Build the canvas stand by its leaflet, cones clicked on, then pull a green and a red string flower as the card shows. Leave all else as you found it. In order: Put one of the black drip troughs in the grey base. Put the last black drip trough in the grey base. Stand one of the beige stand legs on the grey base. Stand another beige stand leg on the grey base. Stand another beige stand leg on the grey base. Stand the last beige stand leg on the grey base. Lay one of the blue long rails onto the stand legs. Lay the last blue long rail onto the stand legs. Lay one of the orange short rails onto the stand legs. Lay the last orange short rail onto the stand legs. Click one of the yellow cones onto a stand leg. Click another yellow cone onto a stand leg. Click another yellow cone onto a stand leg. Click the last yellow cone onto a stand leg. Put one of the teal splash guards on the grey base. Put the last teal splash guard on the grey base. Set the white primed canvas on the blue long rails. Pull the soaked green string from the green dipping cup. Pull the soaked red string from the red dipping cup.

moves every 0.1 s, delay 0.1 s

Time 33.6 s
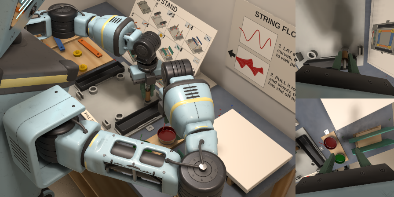C544 R516717439500600500544500410062e524669362 L497739498499600500596501529019e426679529

hold
L501501501
L501502501
L501503500
L500503500
L500503500
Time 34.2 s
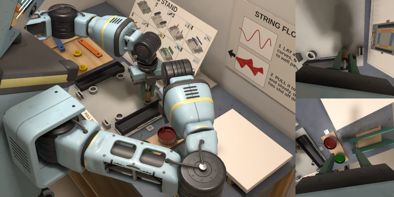C544 R516717439500600500544500410062e524669362 L497739498499600500596501529019e427680528

L500504500
L500506500
L500507500
L500507500
L500506500
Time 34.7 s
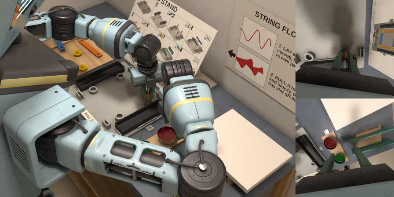C544 R516717439500600500544500410062e524669362 L497742498499600500596501529019e427681528

L500504500
hold
hold
hold
L500500500499500500513
